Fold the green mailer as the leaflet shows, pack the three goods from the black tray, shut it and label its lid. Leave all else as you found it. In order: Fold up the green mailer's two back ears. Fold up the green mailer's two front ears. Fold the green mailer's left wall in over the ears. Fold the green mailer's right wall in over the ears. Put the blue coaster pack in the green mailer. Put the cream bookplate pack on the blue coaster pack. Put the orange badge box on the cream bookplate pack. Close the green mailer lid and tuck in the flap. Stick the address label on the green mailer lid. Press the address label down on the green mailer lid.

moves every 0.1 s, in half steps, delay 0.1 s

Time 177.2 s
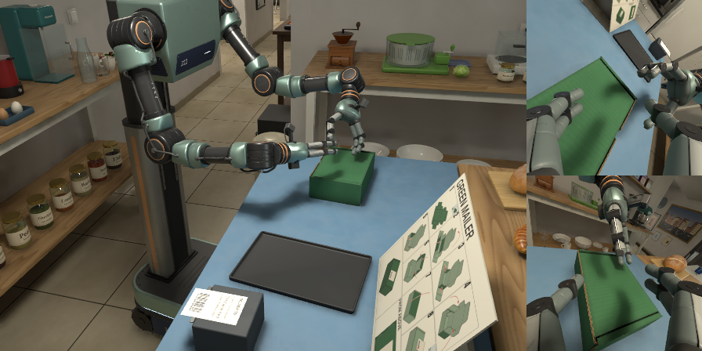C529 R539649558577524560563456436086t500448646i512551647m488551646e424642559 L558649569479559422418446482086t500552645i512450647m488448647e502624653

hold
hold
L498496504
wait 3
R469500459491506500500t500508500i500492500m500491500 L497468501
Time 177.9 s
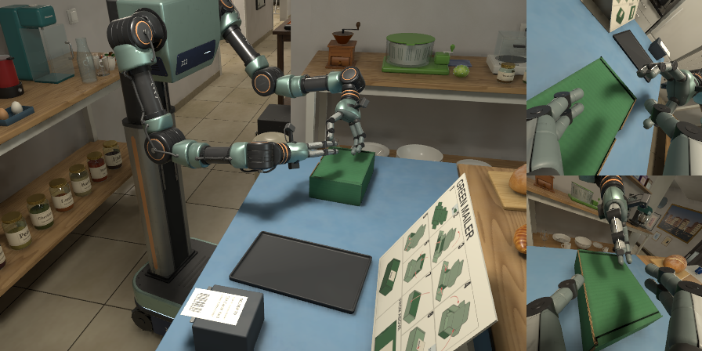C529 R540649558577524560563456436086t500448646i512551647m488551646e424642559 L559649569479559422418446482086t500552645i512450647m488448647e502624653

R440504417479510501500t500512500i500488500m500488500 L497444501
R422506394474512502500m500488500 L496452500
R426504400474512502500t500507500i500488500m500488500 L494484499
R428504399474512502500t500504500i500488500m500488500 L499496502
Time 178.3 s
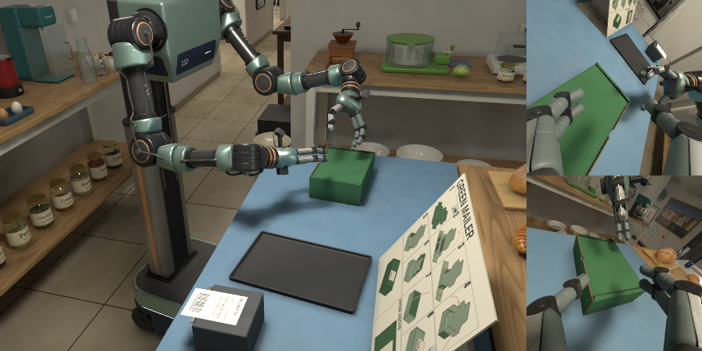C529 R530650543579532552560449438067t500458646i512542647m488542646e413640549 L558641569479559422418446481086t500552645i512450647m488448647e503623653

R430504400474512502500t500505500i500488500m500488500
R428506399476512503500t500511500i500488500m500488500
R426506400476512503500t500512500i500487500m500488500
R428506401474514502500t500512500i500494500m500494500
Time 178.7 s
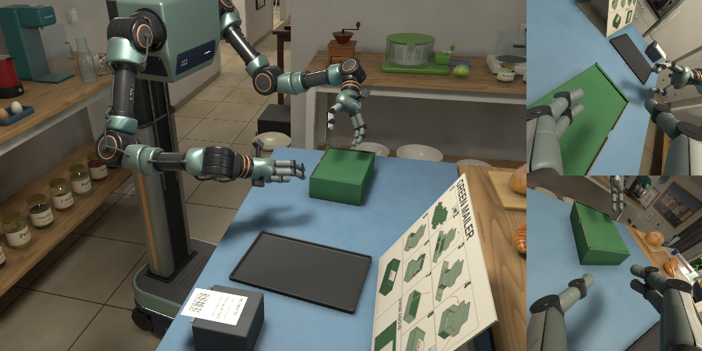C529 R515652521583542538556440444048t500464646i512529647m488529647e395632534 L559641569478559422418446482086t500552645i512450647m488448647e503623653

R426506400474514502500t500511500i500494500m500495500
R428506401474512502500t500506500m500496500
R428506401474512502500i500499500m500499500
R428506399474512502500t500506498i500494498m500495499
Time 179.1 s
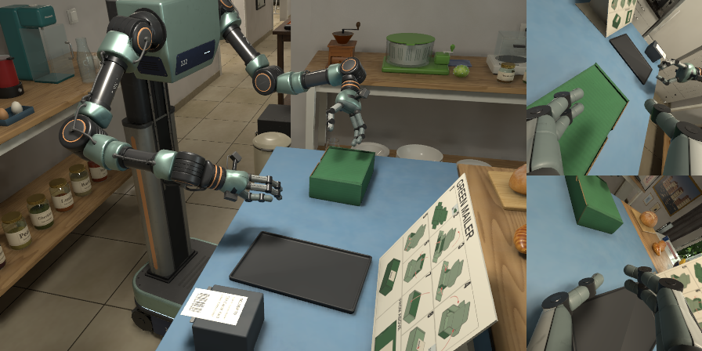C529 R500654500584549522553431450026t500477646i512521647m488521647e379616522 L558641569479559422418446482086t500552645i512450647m488448647e503623653

R429506402474512502500t500501500i500499500m500499500
R429506402474512502500t500506498i500495499m500496499
R430506405476512503500t500499501i500501501m500501501
R428504401474514502500
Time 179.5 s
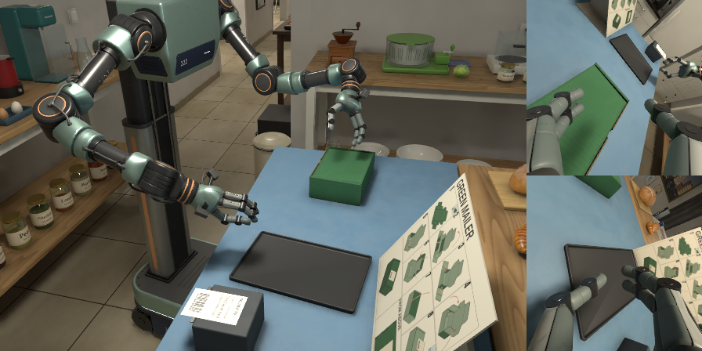C529 R486656478585553506550423460021t500480645i512518646m488518646e371599514 L558641569479559422418446482086t500552645i512450647m488448647e503623653

R428504404474514502500t500498501
R427504403474512502500
R427504406474512502500i500501500
R427504406474512502500
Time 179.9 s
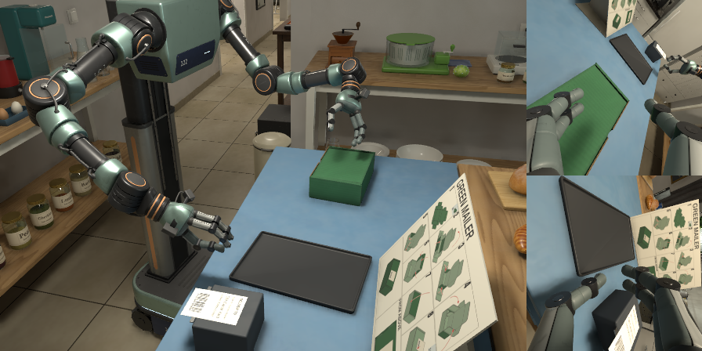C529 R471658456583554488548418470021t500480646i512518647m488519647e369589510 L558641569479559422418446482086t500552645i512450647m488448647e503623653

R427506403474512502500
R429506402474512502500
R435506409476512503500
R457504444486508502500
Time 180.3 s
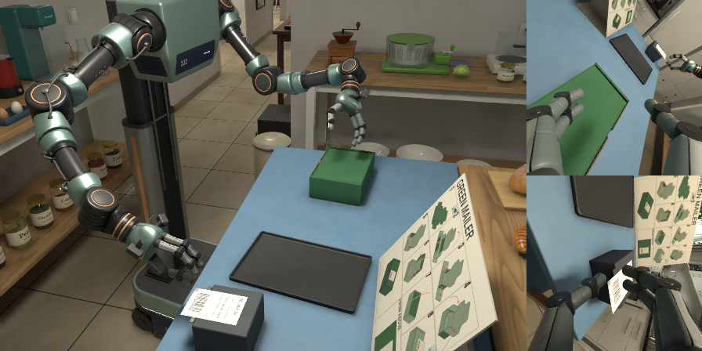C529 R456659434581551471548414481022t500480646i512519647m488519647e370594512 L558641569479559422418446482086t500552645i512450647m488448647e503623653

hold
R498496504497502501500
hold
hold
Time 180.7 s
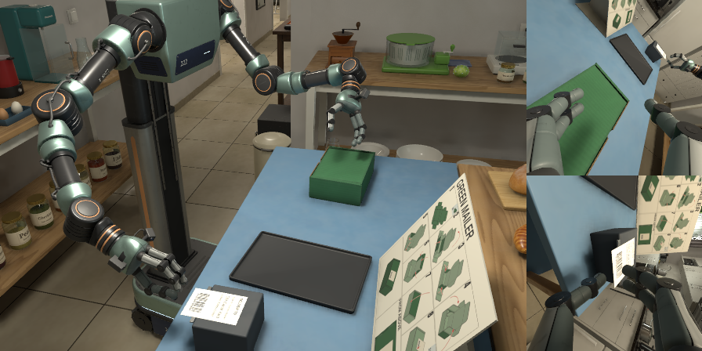C529 R451660426579550465548413485022t500480646i512519647m488519647e373597512 L558641569479559422418446482086t500552645i512450647m488448647e503623653

hold
hold
R499496506
hold
hold
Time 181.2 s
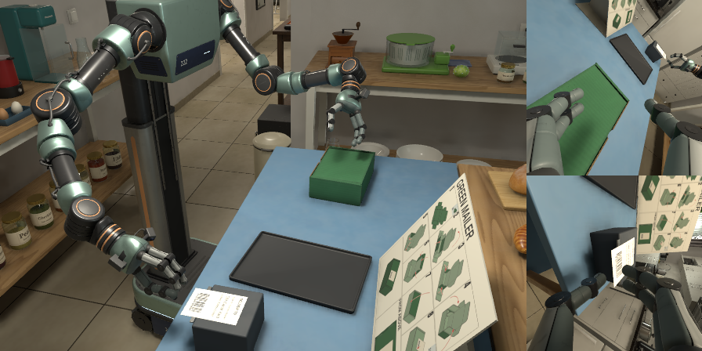C529 R451660426579550465548413485022t500480646i512519647m488519647e372597512 L558641569479559422418446481086t500552645i512450647m488448647e503623653

hold
R512502495
R526510489500498500500
R535514485
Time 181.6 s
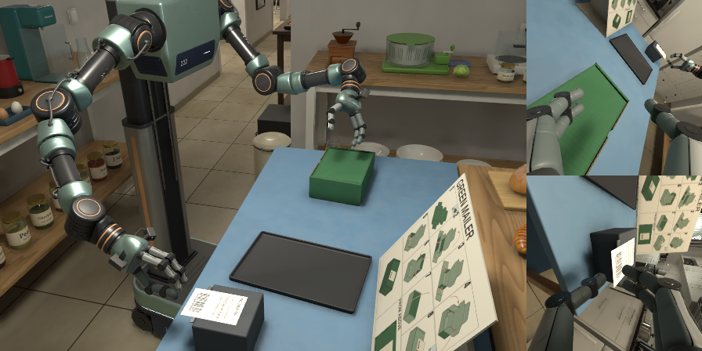C529 R451660426579550465548413486022t500480646i512519647m488519647e373599512 L558641569479559422418446482086t500552645i512450647m488448647e503623653

R534514486500498500500
R522508493
R506500501t500505500i500495500m500495500
R497496505500500500500i500494500m500494500
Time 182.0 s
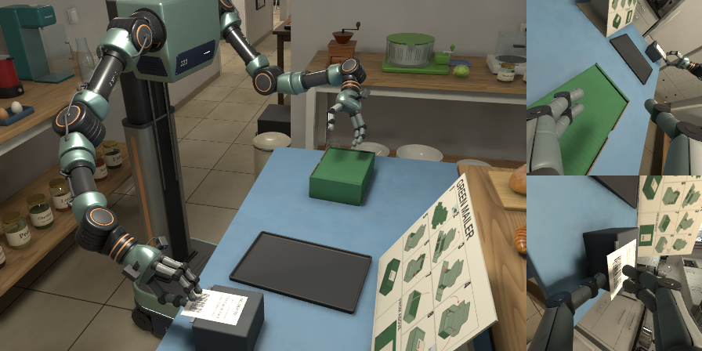C529 R458664423580550466548413486022t500480646i512519647m488519647e384607513 L559641569479559422418446481086t500552645i512450647m488448647e503623653

Rt500505500
R498496504t500505500i500494500m500494500
Rt500505500i500494500m500494500
Rt500505500i500494500m500494500
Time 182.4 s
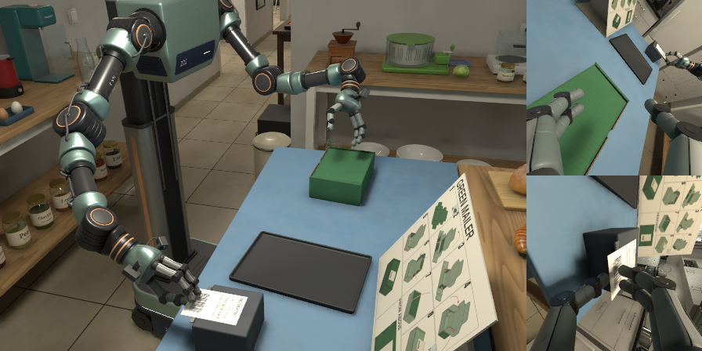C529 R458664423580550466548413486011t500485646i512513647m488513647e384607513 L558641569479559422418446482086t500552645i512450647m488448647e503623653

Rt500505500i500494500m500494500
Rt500505500i500494500m500494500
Rt500501499i500498499m500498499
Rt500504498i500496498m500497498
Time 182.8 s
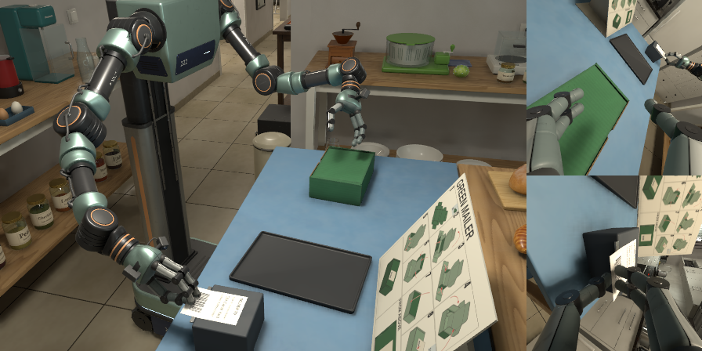C529 R458664423580550466548413486000t500490646i512508648m488507648e384607513 L558641569479559422418446482086t500552645i512450647m488448647e503623653

Rt500507496i500494496m500495496
Rt500509496i500493496m500494497
R498496504
R498488504i500493497m500494498
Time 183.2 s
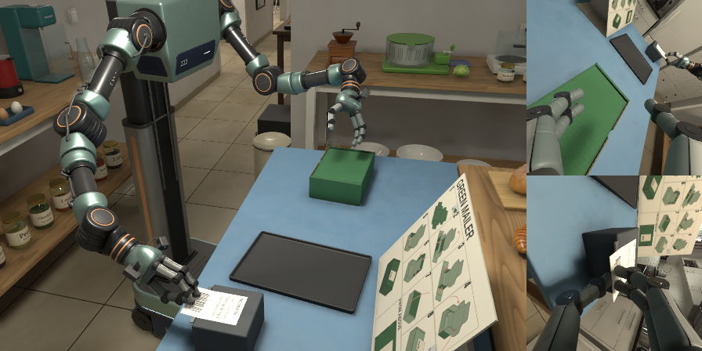C529 R458664423580550466548413486000t500491645i512507647m488506646e384607513 L559641569479559422418446482086t500552645i512450647m488448647e503623653

R501480503i500492497
R504464502
R509448500
R522432498
